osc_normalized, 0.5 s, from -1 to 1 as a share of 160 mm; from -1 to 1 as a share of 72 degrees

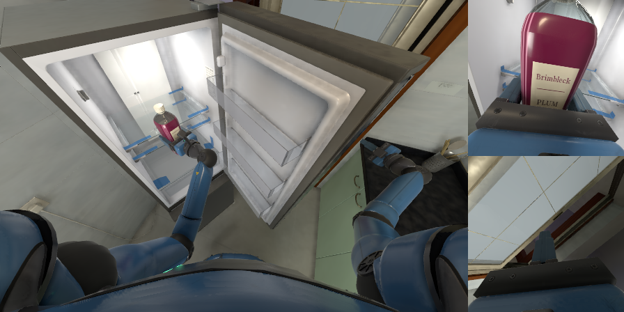R 632 -614 354, 94 28 -21, -32 42 -85, 0. L 584 290 436, 60 80 -3, 80 -60 0, 73. Base. Head 2 53. Camera 105 1 915, 61 2 -80, 3 -100 0

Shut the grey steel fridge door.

[0.000, 0.000, 0.000, 0.000, 0.000, 0.000, 0.99, -0.579, 0.240, -0.348, 0.000, 0.000, 0.000, -0.49, 0.000, 0.000, 0.000, 0.000, 0.000]
